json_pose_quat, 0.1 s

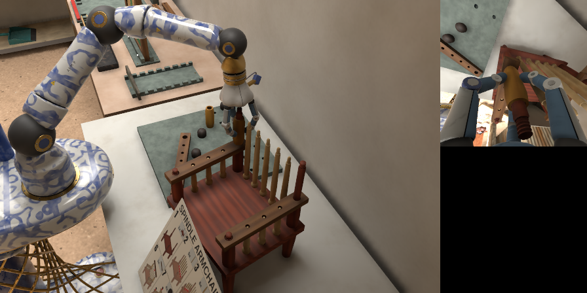R 590 -117 313, 3 -16 -99, -5 -99 16, 26, tips 0 -21 146, 18 10 146, -19 11 146. Base. Camera 222 -918 1064, 26 68 -68, 93 -37 -1
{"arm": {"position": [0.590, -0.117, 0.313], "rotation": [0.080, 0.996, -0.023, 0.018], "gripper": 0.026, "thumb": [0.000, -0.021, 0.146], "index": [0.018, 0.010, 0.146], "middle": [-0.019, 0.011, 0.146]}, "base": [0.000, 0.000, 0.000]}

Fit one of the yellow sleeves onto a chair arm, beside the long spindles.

{"arm": {"position": [0.590, -0.116, 0.307], "gripper": 0.011, "thumb": [0.000, -0.011, 0.142], "index": [0.005, 0.004, 0.140], "middle": [-0.004, 0.002, 0.138]}}
